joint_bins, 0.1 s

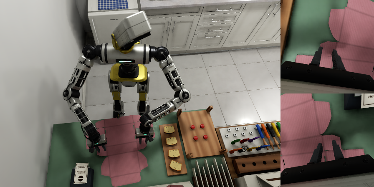R joints 55 28 -59 76 54 -72 25, 580 -142 53, 32 19 -93, 25 -96 -11, 30. L joints 57 33 -72 95 46 -77 70, 521 127 52, 37 -4 -93, 16 -98 11, 30. Torso joints 482. Base. Camera 833 101 1266, -49 0 -87, -3 100 1

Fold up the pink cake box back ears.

127 130 129 127 129 130 125 69 127 129 128 128 127 130 128 70 128 128 128 128
